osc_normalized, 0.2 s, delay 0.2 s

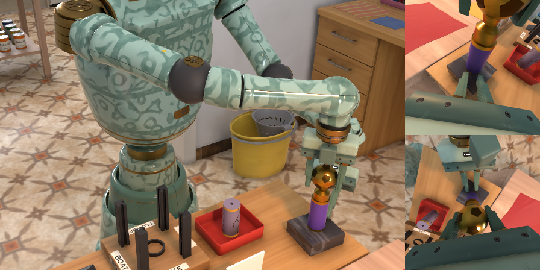R 606 -31 160, 0 -1 -100, 92 40 0, 54. L 595 9 50, 20 -78 -59, -97 -25 0, 20. Base. Camera 986 -872 816, -56 64 -52, 75 66 1

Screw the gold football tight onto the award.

[0.000, 0.000, 0.000, 0.008, -0.011, -0.663, 0.20, 0.000, 0.000, 0.000, 0.000, 0.000, 0.000, 0.63, 0.000, 0.000, 0.000]
